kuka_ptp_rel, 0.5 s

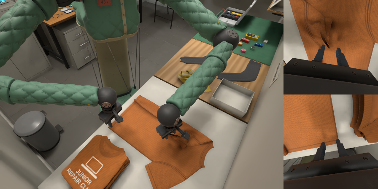R joints 68 50 -95 120 66 -78 42, 602 -177 846, -1 0 -100, 51 -86 0, 36. L joints 69 27 -88 91 68 -94 76, 778 60 860, -4 20 -98, 18 -96 -20, 36. Torso joints 772. Base. Camera 1057 -200 1586, -60 24 -77, 37 93 0

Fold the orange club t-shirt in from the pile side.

R: PTP_REL {A1 -0.07, A2 -0.06, A3 -0.05, A4 -0.05, A5 -0.12, A6 0.05, A7 0.05}
L: PTP_REL {A1 0.86, A2 -6.75, A3 1.14, A4 -9.86, A5 0.80, A6 2.62, A7 -7.22}
L: GRIP(33.4)
SET_torso({t1 1.4})
